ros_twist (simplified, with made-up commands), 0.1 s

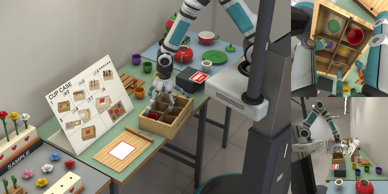R 363 257 109, 2 -1 -100, 97 -25 2, 98, tips 0 -58 147, 113 -36 129, 33 46 147, -33 46 147, -112 -36 129. Base. Camera -849 1550 1435, 58 -56 -59, -70 -71 -1

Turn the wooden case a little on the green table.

twist: {linear: {x: 0.003, y: -0.038, z: -0.003}, angular: {x: 0.00, y: 0.06, z: 1.38}}
gripper: {position: 0.115}
thumb: {thumb_x: 0.000, thumb_y: -0.012, thumb_z: 0.001}
index: {index_x: 0.000, index_y: 0.000, index_z: 0.000}
middle: {middle_x: 0.010, middle_y: 0.010, middle_z: 0.000}
ring: {ring_x: -0.005, ring_y: 0.010, ring_z: 0.000}
little: {little_x: 0.000, little_y: 0.000, little_z: 0.000}
cmd_vel: {linear: {x: 0.000, y: 0.000}, angular: {z: 0.00}}
